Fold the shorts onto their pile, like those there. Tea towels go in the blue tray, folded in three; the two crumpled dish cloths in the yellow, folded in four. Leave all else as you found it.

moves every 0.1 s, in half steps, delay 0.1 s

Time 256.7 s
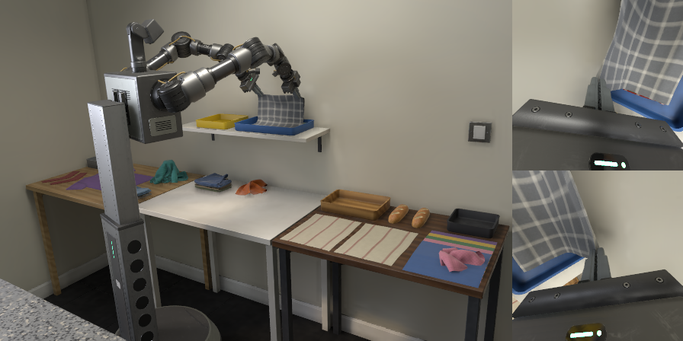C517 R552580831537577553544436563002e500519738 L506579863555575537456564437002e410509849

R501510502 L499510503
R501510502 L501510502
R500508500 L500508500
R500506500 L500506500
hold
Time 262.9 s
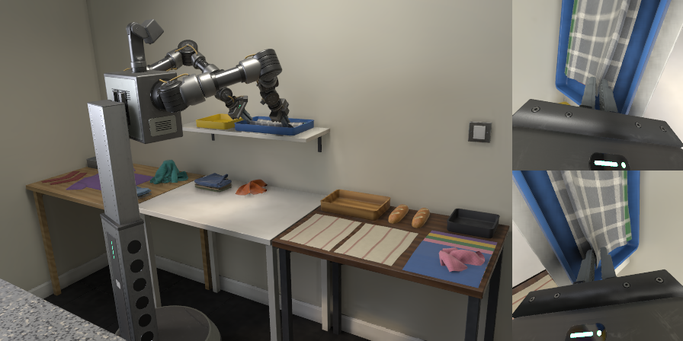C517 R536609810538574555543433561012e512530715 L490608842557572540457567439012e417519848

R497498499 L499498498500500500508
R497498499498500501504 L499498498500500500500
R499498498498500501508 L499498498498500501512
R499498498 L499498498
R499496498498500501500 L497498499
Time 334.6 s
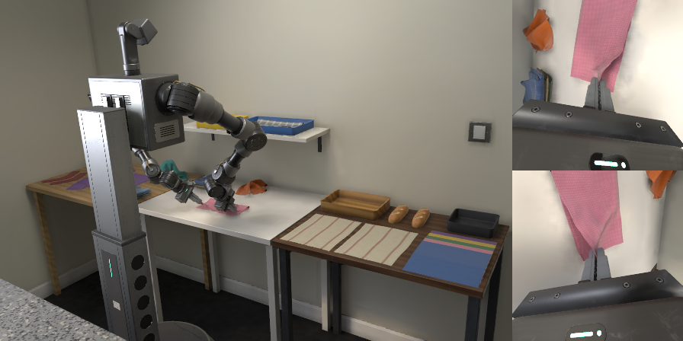C517 R466704773536574556543433561002e494603727 L420704806559571537457567440001e341619824

hold
R499500498
R499498498500500500504 L499500498500500500504
hold
R500500500
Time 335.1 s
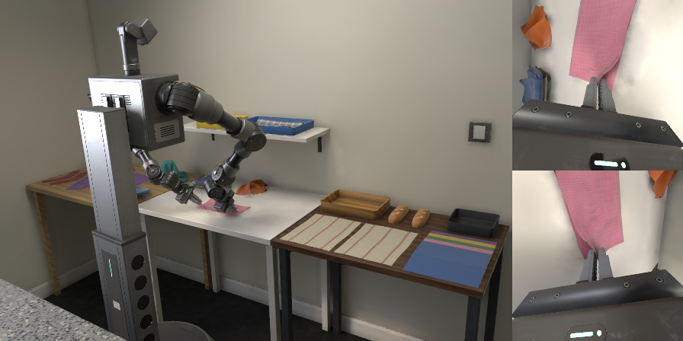C517 R465704773536574556543433560006e493604727 L420705806558572539457567440005e342620823

hold
R500500500500500500504 L500498500500500500505
R500500500
R499500498
R498500496 L498500496
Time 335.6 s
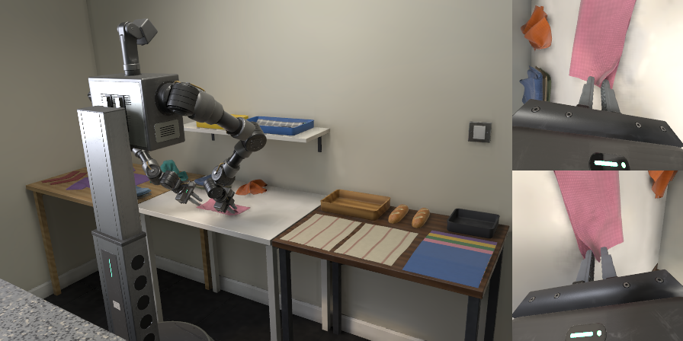C517 R465704773536574556543433560014e493604727 L420704805558572539457567440014e342620823

R496498496 L496500496
R495498494 L494498492
R493496490498500501503 L494496492
R491496487 L492496488
R491494487 L489496488498500501500
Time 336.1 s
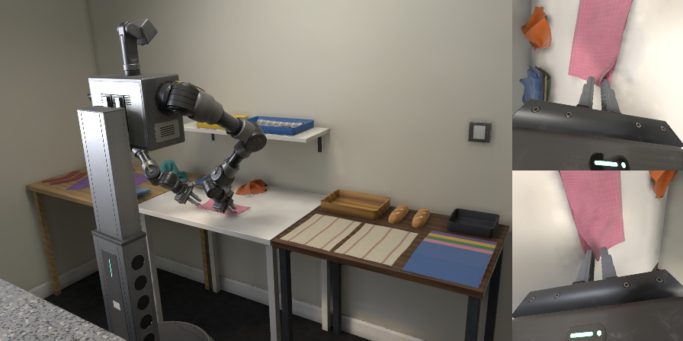C517 R464704771536575556543434561014e493604727 L419704804558572539457567440014e341620823

R488494486 L488494486
R488492486 L488492486e488504495
R489492488498500501500 L490492485e485508492
R491490487498500501504 L490488485498500501506e483508493
R490484485495500503500 L490484485497500504500
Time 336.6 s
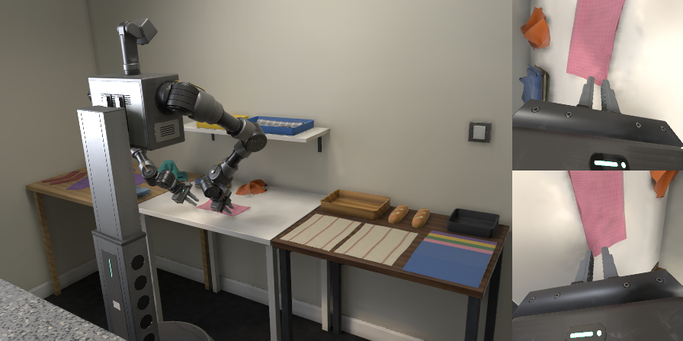C517 R461702768536575555544434561021e494604726 L416702801557573538456566439014e339621822

R490476485494500505505 L491476487494498505511
R487468484490500507500 L490468485491498509500
R487462484488500508505 L489462483490498512505
R488464486488500508500 L490464485492498511500
R495470489492500506500 L492470488493498508500
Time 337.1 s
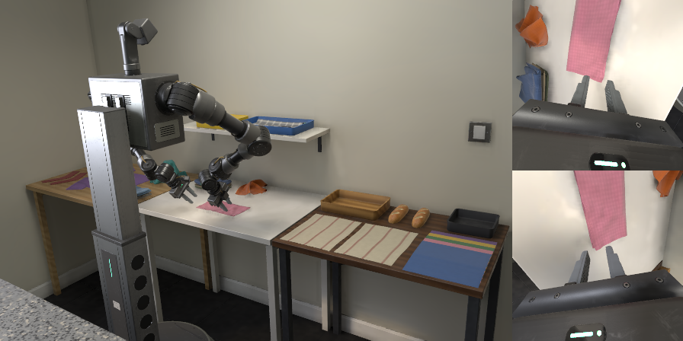C517 R458695764532581549547441566031e500606716 L413695797552579534453559434030e336619824

R497482495 L495482494
hold
hold
hold
hold
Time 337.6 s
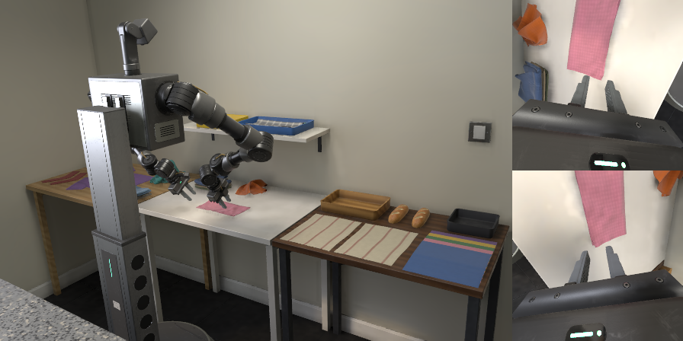C517 R458692763530583547548444568031e502610707 L413692796550581532452556433030e333618825

R504492496499500503505 L505496497500506504520
R507486492499498507500 L509494500500512509500
R511480486500496509500e528474484 L513490500502518513500
R512476485501496511500e533464486 L515490499502520513500
R518470482500496513500e536460477 L518486500501524515500
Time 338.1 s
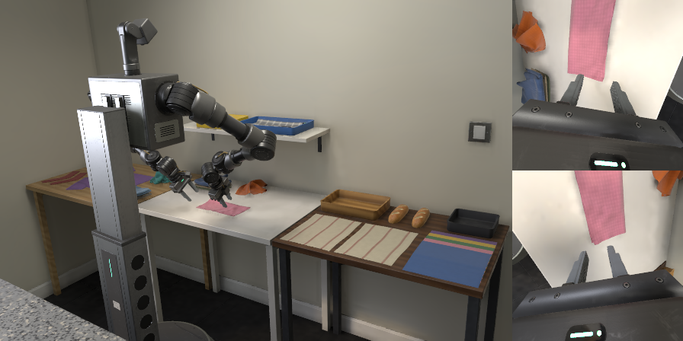C517 R459689761526584548549446568036e505608704 L415691796547583529443554438050e331619825

R518468482500494513500e539460467 L521486501502528517500
R520464478501494515500e540458460 L521484501504532521500
R520462477499494516500 L522486500504534521500
R521460476500494518500 L521488501503534523500
R520460478500492518500 L523488502503534523500
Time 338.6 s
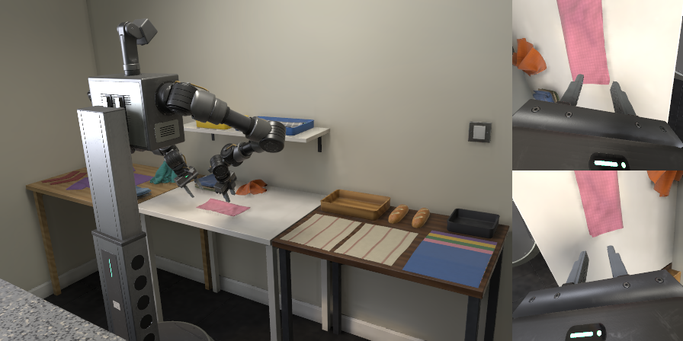C517 R464681756513587548552453571036e514598696 L420687796541589520423545455050e335622822

R520462477500492518500 L523490502503534523500
R520462478500494518500 L523490502503534523500e586464515
R520464477500494518500 L523492502505532522500e587452521
R518466478500494518500 L523494502504530521503e582448521
R516468478502494517500 L525500501502532517500e567452518
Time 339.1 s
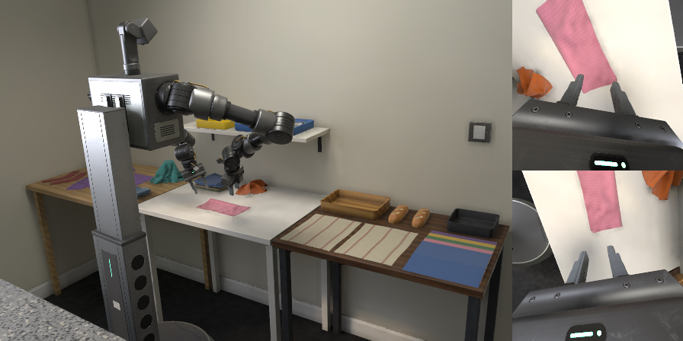C517 R469671750497587549555461574036e522587683 L426685796528595513407530481050e354616824

R515466481503496519500 L528502502500534513500e557454516
R515466481504498521500 L530506503502536513500e550464506
R516464478505498522500 L532508502502536513500e547476496
R517466476505498522500 L536508500502538513500
R517466476505498524500 L538510499501538511500
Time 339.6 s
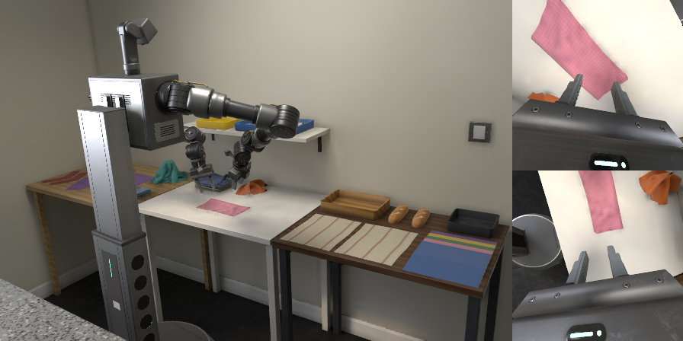C517 R473663745481584551559468574036e525579668 L433686797519598507402518510053e369607826

R515466477505498524500 L538510499501538511500
R516466478505498524500 L536512500501538511500
R512468480506498521500 L534512501501534511500
R512470480505500520500 L530512501501532511500
R512472483505500518500 L528510502502528508500
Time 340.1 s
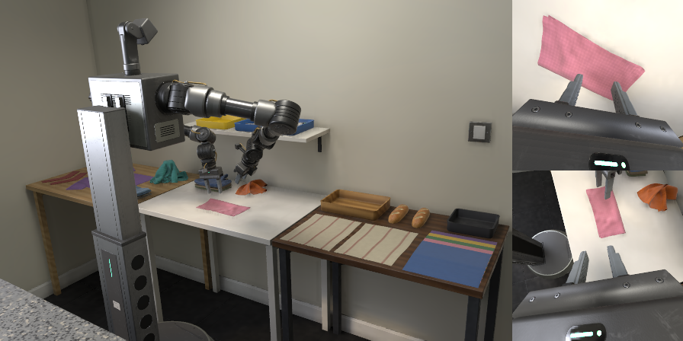C517 R477655740464576554563477574036e525572653 L442689797511599503409509540053e381603821

R511476486504498516500 L525508501502526508500
R507482487503498514500 L521508501501520506500
R506486490501498511500 L516506501500516504500
R504492494501500506500
L503500501
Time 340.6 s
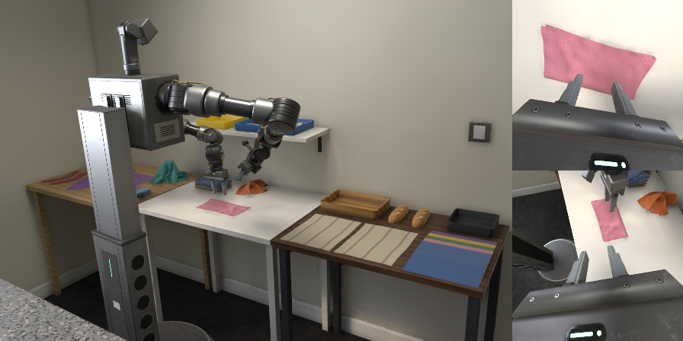C517 R479650737455570556565483574036e523569646 L447691797506600502417504556053e390600816

hold
R498500501 L500500500500500500500
L500500500
hold
L500506500
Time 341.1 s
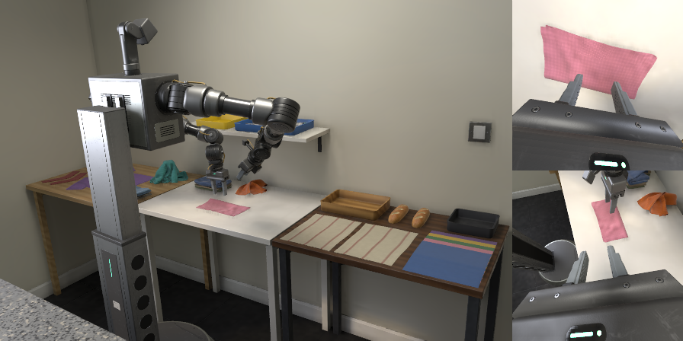C517 R479650737455570556565483574036e523568645 L447691797505600502418503557053e391600815

L503516501501502502500
L504530503499502503500
L506540504498502505500
L507546505498502505500
L508548503498502505500
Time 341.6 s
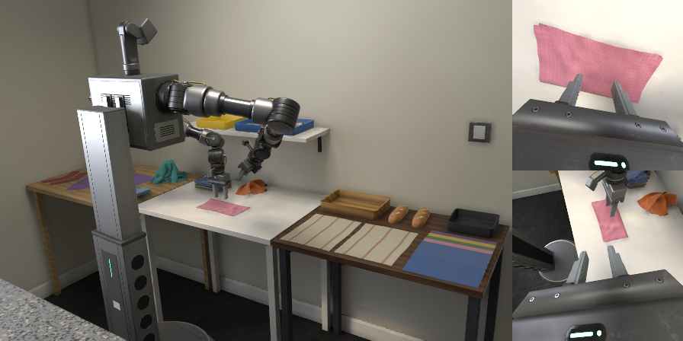C517 R479650737455570556565483574036e523569645 L448697798503600501418502558053e393601812

L506542504
L506534504499502503500
L504524503
hold
hold
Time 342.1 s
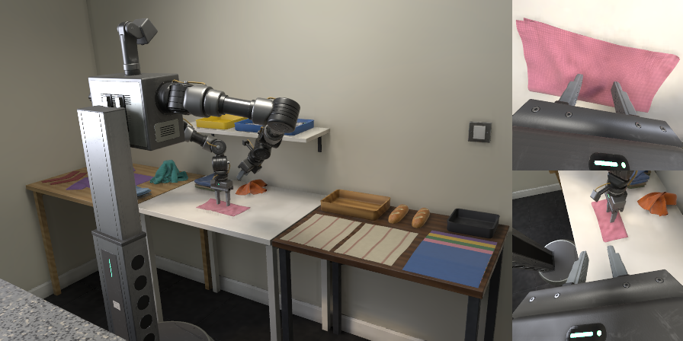C517 R479650736455570556565483574036e523568645 L450706798500600500419500559053e398604802

hold
hold
L500502500
L500504500
L500506500
L500506500
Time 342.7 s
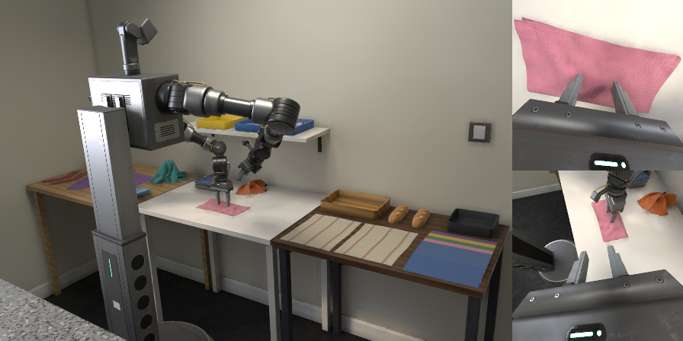C517 R479650737455570556565483574036e523569645 L450707798500600500419500559053e398605802

L500506500
L500506500
L500506500
L499506498
L499506498
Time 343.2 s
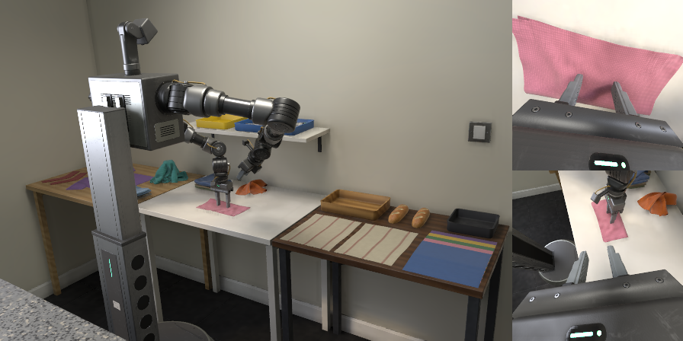C517 R479650736455570556565483574036e523569645 L450708799500600500419500559053e399605801

L500506500
L500506500
L498506501501500502490
L498508501500500500490
L498506501500500500490
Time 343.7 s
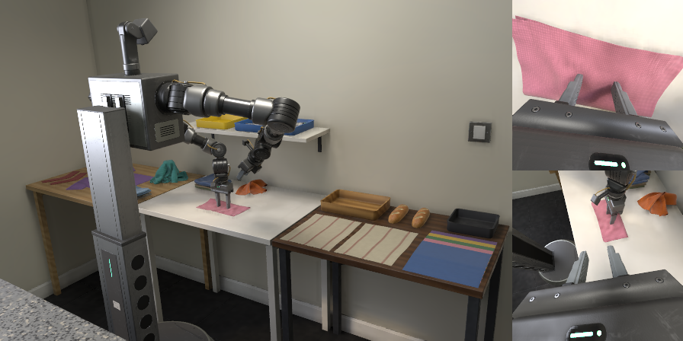C517 R479650736455570556565483574036e523568645 L450709798500600500419500559053e399606799

hold
L498506501500500500492
hold
hold
hold
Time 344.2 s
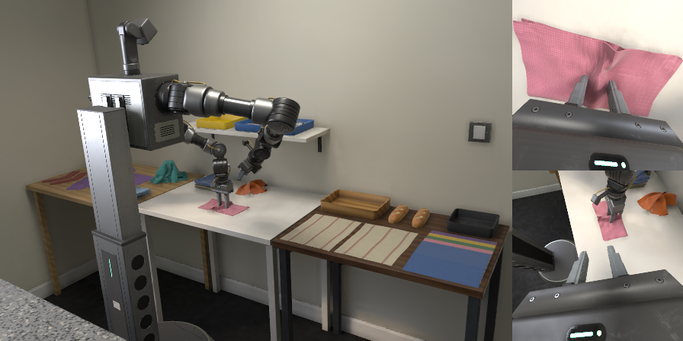C517 R479650736455570556565483574036e523569645 L450709798500600500419500559036e399606799

L497504499501500502492
hold
L498506501
hold
L496506500500500500492
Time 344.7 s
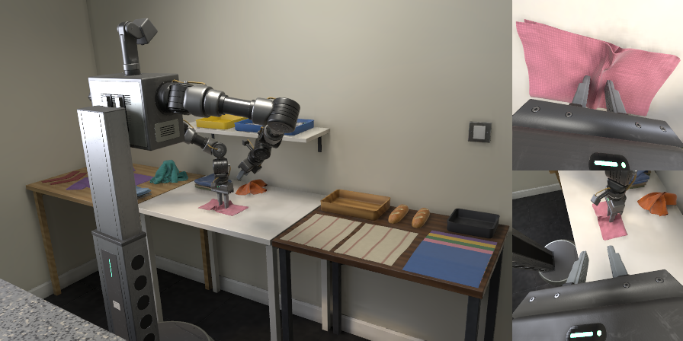C517 R479650736455570556565483574036e523569645 L450709798500600501419499559028e400606799

hold
L496504502
hold
L498506501498498501491
hold
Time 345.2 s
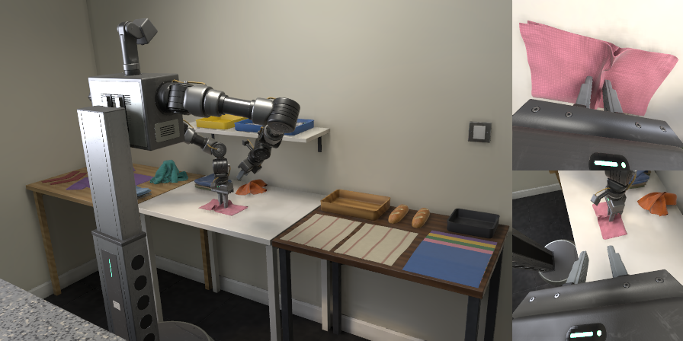C517 R479650736455570556565483574036e523569645 L450709798500600501419500559014e399606799

L496506500500500500494
L496506502500500500494
hold
L496506500
L496506500501500502500
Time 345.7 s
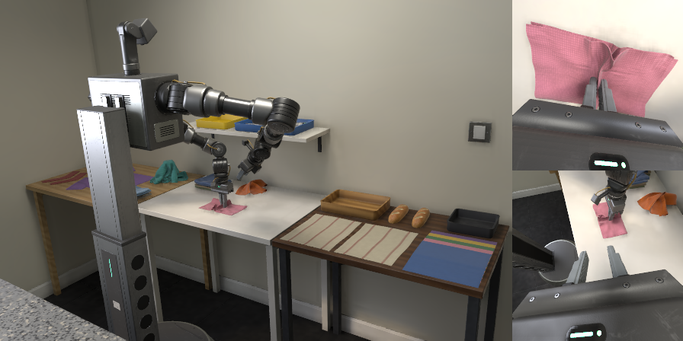C517 R479650736455570556565483574036e523568645 L450709798501600500419500559006e399606799

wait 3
L497504499
hold
L496506502
L498506501500500500490
L497506499
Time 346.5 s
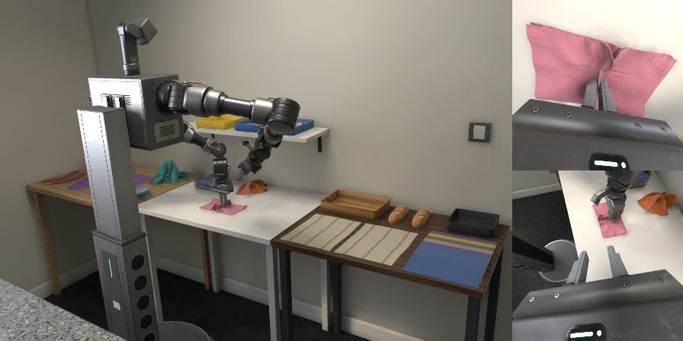C517 R479650736455570556565483574036e523569645 L450709798500600500419500559006e399606799

hold
hold
L498504501
hold
L497506499
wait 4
L498498501
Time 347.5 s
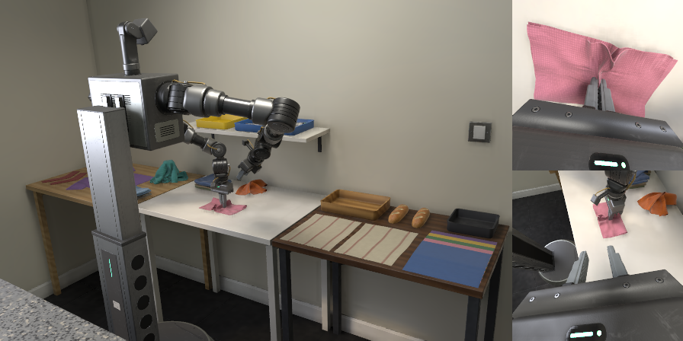C517 R479650736455570556565483574036e523568645 L450709798500600501419500559003e399606799

L498494501
L498488501
L498484501
L500478500
L500474500
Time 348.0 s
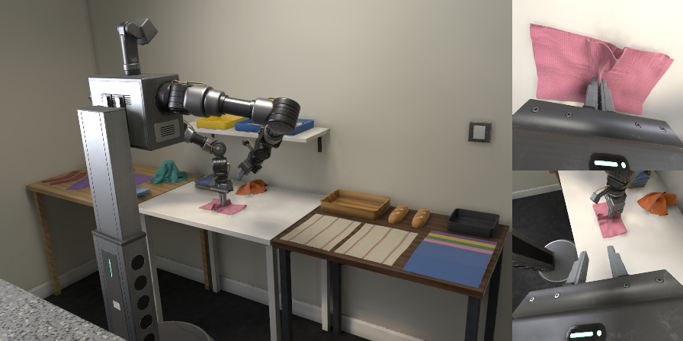C517 R479650737455570556565483574036e523569645 L450707799500600501419500559003e398605802

L498472501498500501500
L498472501
L498472501
L500470500
L498468501
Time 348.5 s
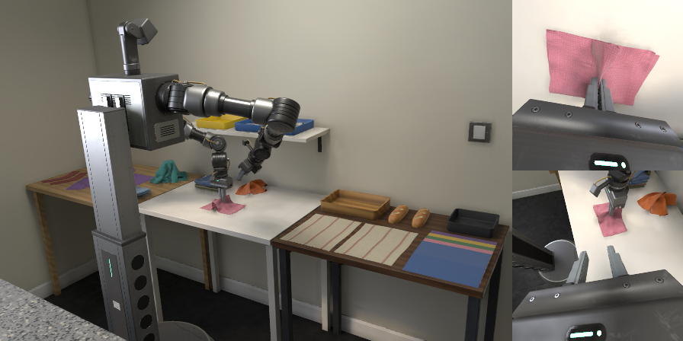C517 R479650737455570556565483574036e523568645 L450701798500600500419500559003e397602806

L499468498
L500468500
L500468500500498500500
L498466501
L497464499500498500500
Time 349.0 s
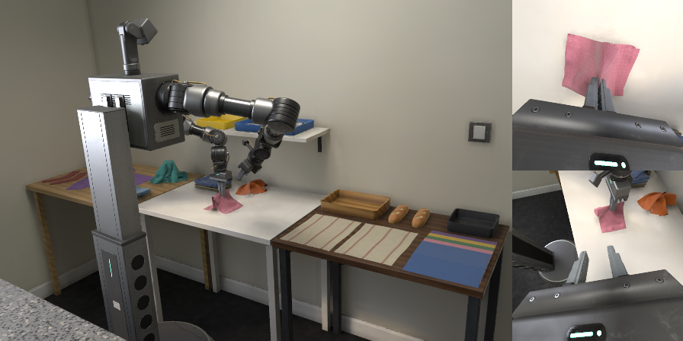C517 R479650736455570556565483574036e523568645 L450693799500600500419500558003e396599811

L497462499502498499500
L496460502502496499500e499476521
L496458502502496499500e502466521
L496456500502496499500e505458522
L496454500502496499500e505456522
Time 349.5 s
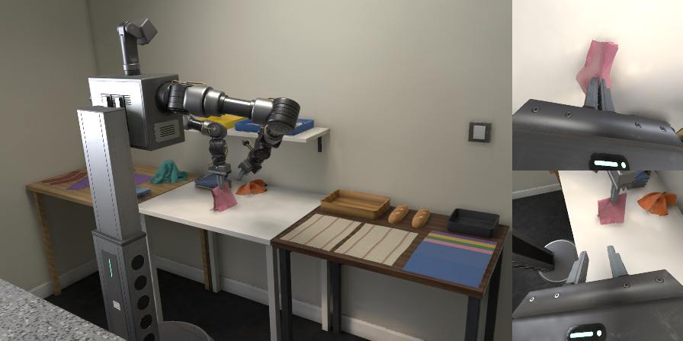C517 R479650736455570556565483574036e523569645 L449683799501600501417500556003e395594816

L494454501502494499500e503454523
L492450502501492497500e500450527
L489446501501490497500e496450527
L484440504500484496500e493444530
L478434505498480496500e487430536
